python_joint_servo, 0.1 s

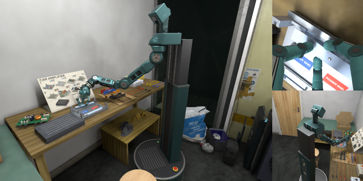R joints 24 43 59 53 -66 121, 688 -132 884, 33 21 -92, -80 -45 -39, 25, tips 0 -18 151, 19 11 152, -20 12 152. Torso joints 639. Base. Camera 551 1041 1422, -26 -90 -35, -96 28 0
arm.servo_j([0.421, 0.751, 1.035, 0.918, -1.154, 2.107])
arm.gripper.move(0.025)
arm.move_thumb(0.000, -0.018, 0.151)
arm.move_index(0.019, 0.011, 0.152)
arm.move_middle(-0.020, 0.012, 0.152)
torso.move(0.639)
base.move(0.000, 0.000, 0.000)

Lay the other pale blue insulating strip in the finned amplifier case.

arm.servo_j([0.441, 0.753, 0.998, 1.004, -1.170, 2.015])
arm.gripper.move(0.010)
arm.move_index(0.014, 0.008, 0.150)
arm.move_middle(-0.015, 0.009, 0.150)
